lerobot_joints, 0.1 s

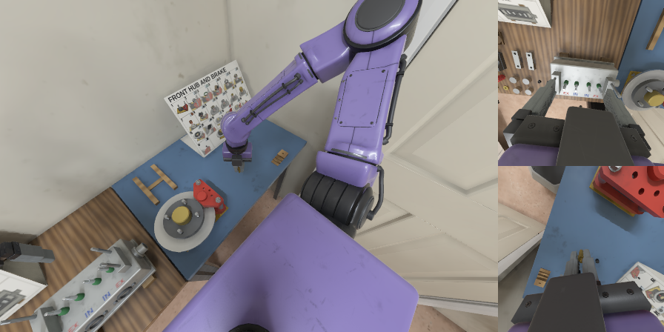R joints 157 43 7 134 -54 -54 -71, 370 -275 126, 0 0 -100, 74 68 0, 11. L joints 164 -7 -10 115 28 -60 0, 448 286 244, 0 0 -100, 0 -100 0, 94. Torso joints 757. Base. Head -46 56. Camera 100 -51 660, 39 -40 -83, -72 -70 0
{"right_j1.pos": 156.8, "right_j2.pos": 42.9, "right_j3.pos": 7.1, "right_j4.pos": 133.6, "right_j5.pos": -53.6, "right_j6.pos": -54.0, "right_j7.pos": -70.6, "right_grip.pos": 12, "left_j1.pos": 163.8, "left_j2.pos": -6.9, "left_j3.pos": -10.3, "left_j4.pos": 114.7, "left_j5.pos": 28.1, "left_j6.pos": -59.7, "left_j7.pos": 0.2, "left_grip.pos": 100, "t1.pos": 756.7, "forward.pos": 0.0, "left.pos": 0.0, "turn_left.pos": 0.0, "pan.pos": -45.8, "tilt.pos": 56.2}

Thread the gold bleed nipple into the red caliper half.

{"right_j1.pos": 149.4, "right_j2.pos": 42.5, "right_j3.pos": 20.5, "right_j4.pos": 132.7, "right_j5.pos": -52.7, "right_j6.pos": -59.2, "right_j7.pos": -89.3, "right_grip.pos": 8, "left_j1.pos": 163.8, "left_j2.pos": -6.9, "left_j3.pos": -10.3, "left_j4.pos": 114.7, "left_j5.pos": 28.1, "left_j6.pos": -59.8, "left_j7.pos": 0.2, "left_grip.pos": 100, "t1.pos": 756.5, "forward.pos": 0.0, "left.pos": 0.0, "turn_left.pos": 0.0, "pan.pos": -45.7, "tilt.pos": 56.2}
